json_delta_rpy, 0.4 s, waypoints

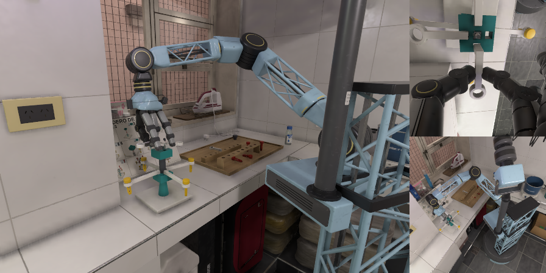R 337 628 255, -11 -4 -99, -90 -43 12, 5, tips 0 -14 176, 30 95 176, 0 14 178, -30 98 176. Base. Camera -502 727 503, 90 -34 -27, -35 -94 1

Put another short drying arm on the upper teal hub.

{"arm": {"position": {"x": -0.5, "y": 0.2, "z": -14.2}, "rotation": {"roll": -0.5, "pitch": -0.3, "yaw": -0.2}, "grip": 0.00, "thumb": {"thumb_x": 0.0, "thumb_y": 16.5, "thumb_z": -7.1}, "index": {"index_x": 0.0, "index_y": -0.4, "index_z": 0.2}, "middle": {"middle_x": 0.0, "middle_y": -24.8, "middle_z": -12.0}, "ring": {"ring_x": 0.0, "ring_y": -0.1, "ring_z": 0.1}}, "base": {"forward": 0.0, "left": 0.0, "turn_left": 0.1}}
